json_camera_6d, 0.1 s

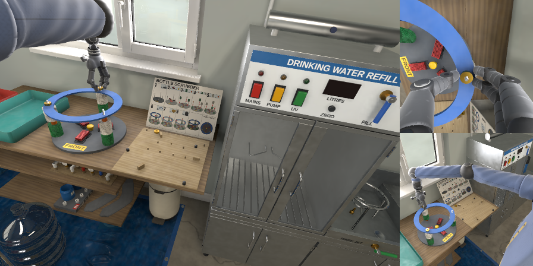R -571 -266 1227, -11 82 56, 30 -51 81, 28, tips 0 -27 177, 15 24 178, -15 24 178. Base. Camera 760, 11 -82 -57
{"arm": {"position": [-0.571, -0.266, 1.227], "rotation": [-0.947, -0.260, 0.187, 0.300, -0.510, 0.806], "gripper": 0.028, "thumb": [0.000, -0.027, 0.177], "index": [0.015, 0.024, 0.178], "middle": [-0.015, 0.024, 0.178]}, "base": [0.000, 0.000, 0.000]}

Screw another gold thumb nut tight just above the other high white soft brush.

{"arm": {"position": [-0.570, -0.267, 1.225], "rotation": [-0.988, -0.034, -0.149, -0.103, -0.571, 0.814], "gripper": 0.029, "thumb": [0.000, -0.027, 0.177], "index": [0.015, 0.025, 0.178], "middle": [-0.015, 0.024, 0.178]}, "base": [0.000, 0.000, 0.000]}
